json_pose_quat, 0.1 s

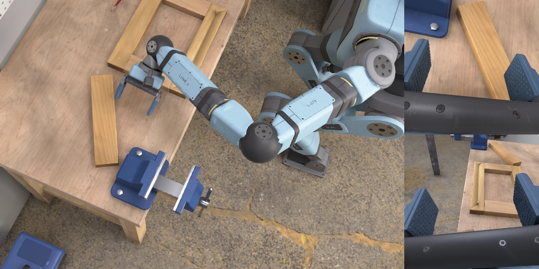R 517 -79 311, -6 99 -8, 96 8 26, 94. L 630 605 148, 9 82 -57, 99 -1 14, 92. Camera 342 1084 1442, 5 -34 -94, -92 -39 9
{"right": {"position": [0.517, -0.079, 0.311], "rotation": [0.429, -0.429, -0.598, -0.524], "gripper": 0.094}, "left": {"position": [0.630, 0.605, 0.148], "rotation": [0.279, -0.608, -0.645, -0.369], "gripper": 0.092}}

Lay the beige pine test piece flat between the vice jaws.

{"left": {"position": [0.673, 0.583, 0.131], "rotation": [0.297, -0.573, -0.695, -0.317]}}
